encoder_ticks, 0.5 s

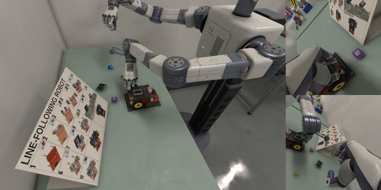R joints 64 58 -38 78 115 -82 -52, 588 -320 288, 12 32 -94, 35 87 34, 27, tips 17 18 106, 16 76 107, 6 44 74, -10 40 66, -22 39 59. L joints 81 -8 -94 64 62 -115 144, 556 -41 88, 0 0 -100, -25 -97 0, 13, tips 15 -30 124, 24 -58 126, 7 -59 125, -10 -40 66, -21 -39 59. Torso joints 722. Base. Camera 646 549 657, -20 -65 -73, -97 25 4
2782,2703,1621,2932,3360,1120,1461,27,17,18,106,16,76,107,6,44,74,-10,40,66,-22,39,59,2970,1957,984,2773,2754,738,3689,13,15,-30,124,24,-58,126,7,-59,125,-10,-40,66,-21,-39,59,722,0,0,2048

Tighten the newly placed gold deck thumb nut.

2783,2701,1620,2930,3359,1120,1462,27,17,18,106,16,76,107,6,44,74,-10,40,65,-21,39,59,2994,2032,941,2940,2685,847,3507,0,16,-48,119,22,-49,122,6,-51,122,-10,-40,61,-20,-40,54,722,0,0,2048
